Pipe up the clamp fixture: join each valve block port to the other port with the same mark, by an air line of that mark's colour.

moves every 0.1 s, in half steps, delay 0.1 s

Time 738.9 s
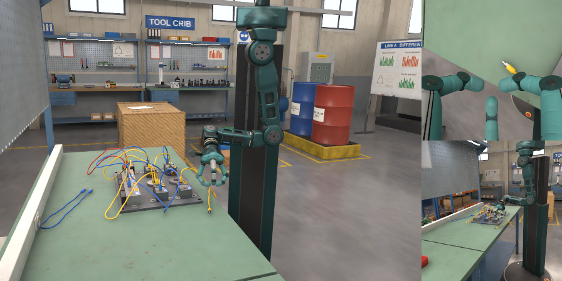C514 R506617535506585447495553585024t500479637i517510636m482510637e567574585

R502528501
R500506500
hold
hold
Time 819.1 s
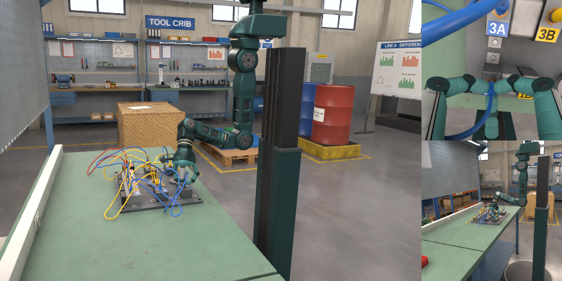C514 R476624559500600500508500600011t500486637i510506637m487507637e536583601

Rt500515490i485491485m518490485
Rt500515489i483490484m519489484
Rt500514490
hold
R500502500
R502508501501500498500
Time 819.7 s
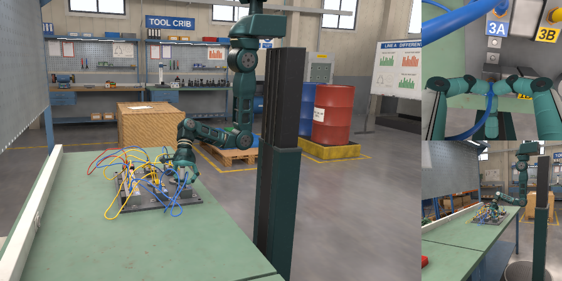C514 R476624559500600500508500600008t500487636i509505636m489506636e537583601

R502514501t500515489i482490484m520489483
R502520501t500517487i480489481m522488480
R504524501501500496500t500518486i478488479m524487478
R506530502t500519485i478487478m524486477
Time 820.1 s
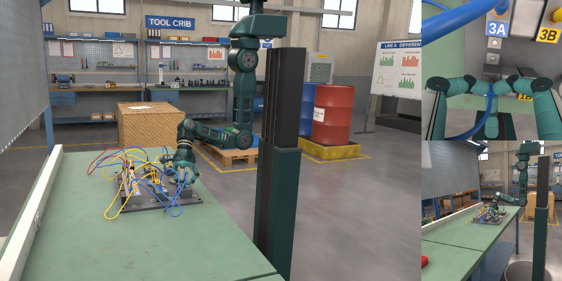C514 R476624559500600500508500600008t500487636i509505635m489507635e536583601

R506536502504500495500
R508540503
R508542503
R508542503
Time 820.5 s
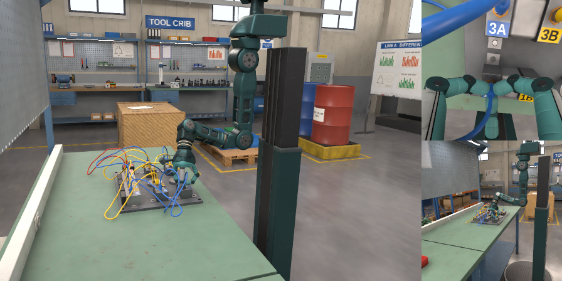C514 R476625559501600500508500600008t500487634i510506634m488507634e536583600

R506534502
R504518501503498499500
R502510501
R502510501501500498500
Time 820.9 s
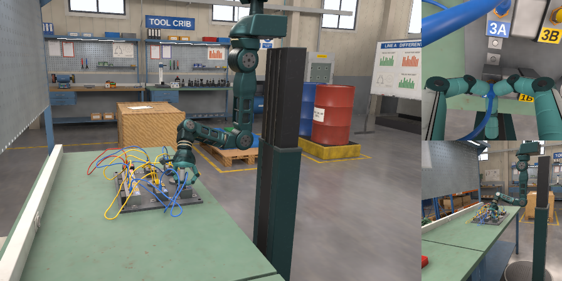C514 R476625559501600500507500600008t500488635i510506634m488507635e536583600

hold
R502510501500500500500
hold
R498500499
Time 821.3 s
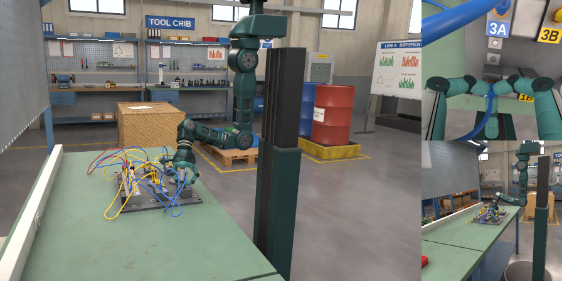C514 R476625559501600500508500600008t500488635i510506634m489507635e536583600

hold
hold
hold
R500500500
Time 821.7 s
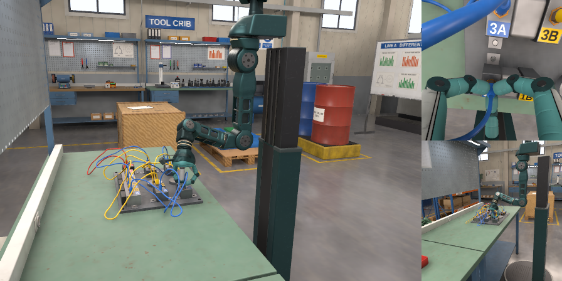C514 R476625559501600500508500600008t500488636i510506635m489507636e536583600

hold
Ri477487477m525486476
hold
Rt500515489i482489484m520489483
Rt500505497i493496495m508496495
Rt500499500i500500501m500500501
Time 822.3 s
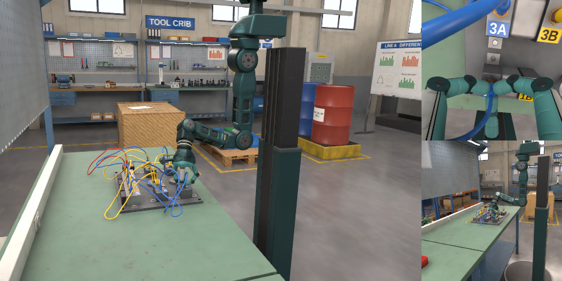C514 R476625559501600500507500600008t500488636i510506636m489506636e536583600

Rt500498500i501501500m499501500
Rt500498500i502501500m498501500
Rt500498499i502501499m498501499
Rt500495500i506503500m495503500
Rt500494501i506503501m495503500
Rt500496501
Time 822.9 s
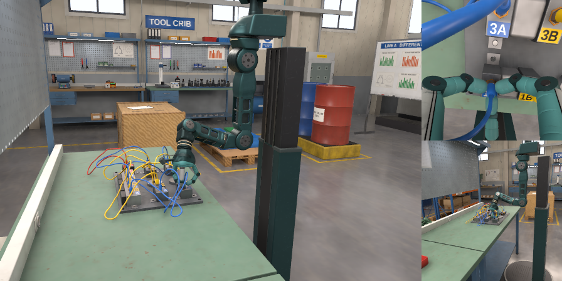C514 R476625559501600500507500600018t500483636i514508635m485509636e536583600

hold
R500496500
R499470504
R498440506
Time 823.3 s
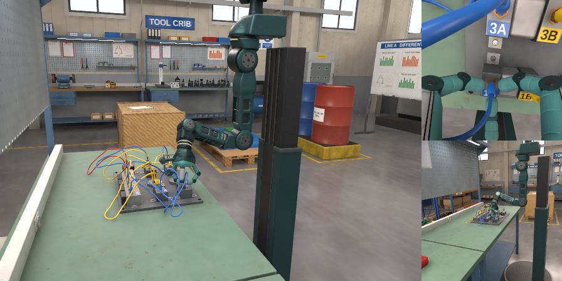C514 R476624559501600500507500600024t500480637i517510636m482510637e536583600

R499410504497500501500
R499390497
R497386484496500505500
R494390466491500508500
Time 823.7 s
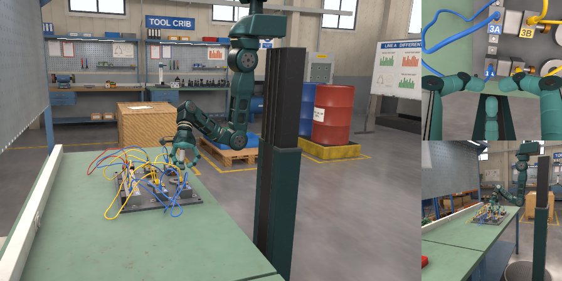C514 R476603559499600498508502600024t500480637i517510636m482511637e530583598

R495398446488502511500
R496406429485502512500
R498420415485500512500
R500434403485498512500
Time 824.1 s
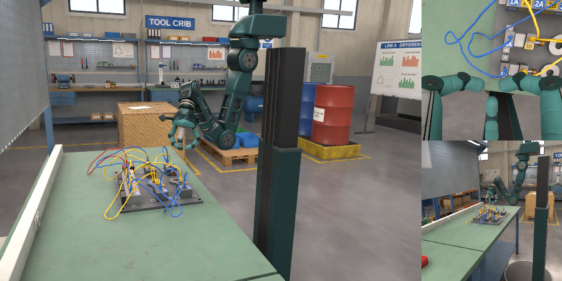C514 R474581546490599488508512599024t500480637i517510636m482511637e516581590

R505450394488498511500
R510462394489500507500
R510474411492500504500
R507484435495500503500
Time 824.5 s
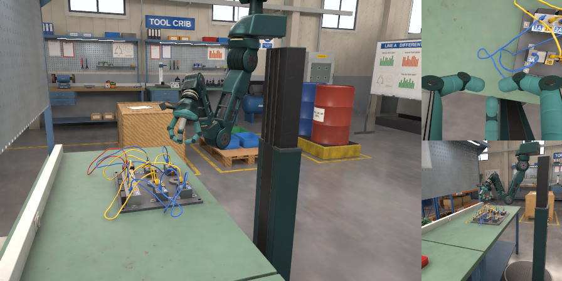C514 R476570523484597480506521598024t500480637i517510636m482511637e510576576

R502492467
R501498492
hold
hold
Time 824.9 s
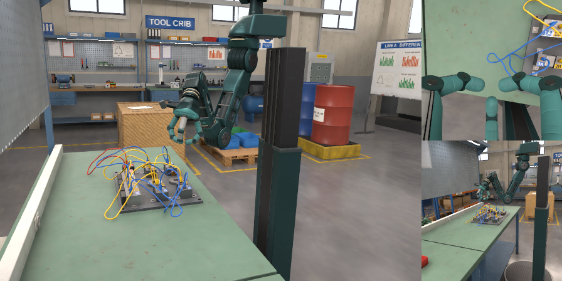C514 R477569517483596479506522597024t500480637i517510636m482511637e509574571

hold
hold
hold
hold
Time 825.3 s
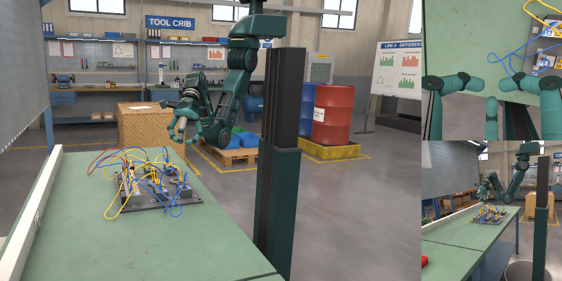C514 R477569517483596479506522597024t500480637i517510636m482511637e509574571

hold
hold
hold
hold
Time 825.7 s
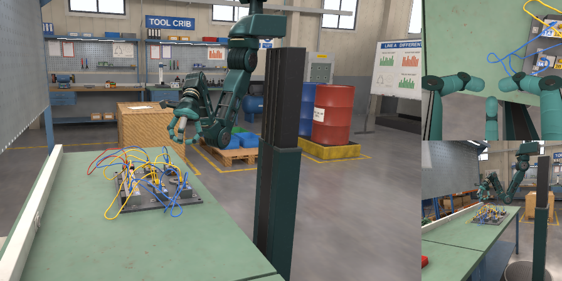C514 R477569517483596479506522597024t500480637i517510636m482511637e509574571

hold
hold
hold
hold
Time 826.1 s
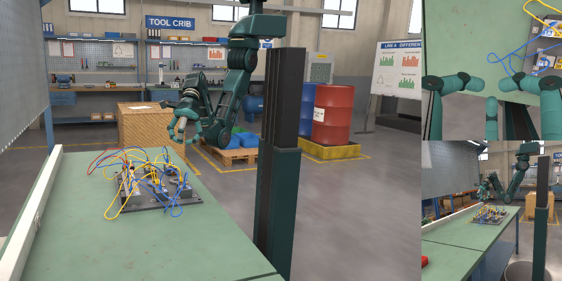C514 R477569517483596479506522597024t500480637i517510636m482511637e509574571

done
